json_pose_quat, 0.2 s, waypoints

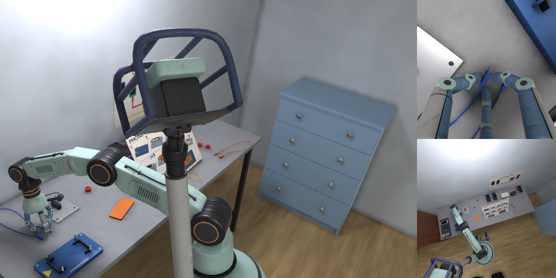R 555 216 18, -27 0 -96, -25 97 7, 23, tips 0 -20 146, 17 10 146, -17 10 146. Base. Camera -415 746 1072, 43 -74 -51, -83 -55 11
{"arm": {"position": [0.555, 0.216, 0.018], "rotation": [0.135, 0.128, -0.982, -0.017], "gripper": 0.023, "thumb": [0.000, -0.020, 0.146], "index": [0.017, 0.010, 0.146], "middle": [-0.017, 0.010, 0.146]}, "base": [0.000, 0.000, 0.000]}

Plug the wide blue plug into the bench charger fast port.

{"arm": {"gripper": 0.017, "thumb": [0.000, -0.016, 0.146], "index": [0.013, 0.008, 0.146], "middle": [-0.014, 0.008, 0.146]}}
